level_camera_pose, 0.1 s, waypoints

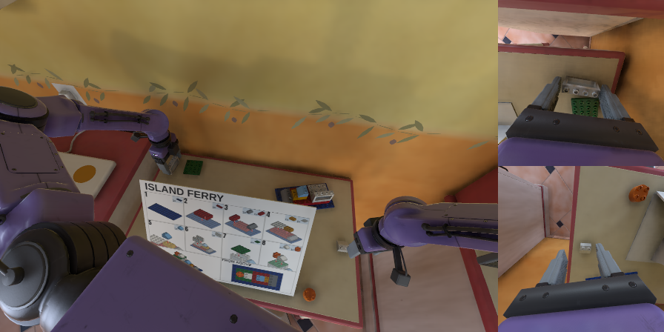R 302 627 163, 0 100 0, -99 0 -12, 55. L -289 705 502, 0 100 0, 31 0 95, 72. Base. Camera 739, 0 82 57, 100 0 0
R575657291500600500401500488055 L428676375500600500531500595072 B500500500

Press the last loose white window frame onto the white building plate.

L429675375500600500531500595052
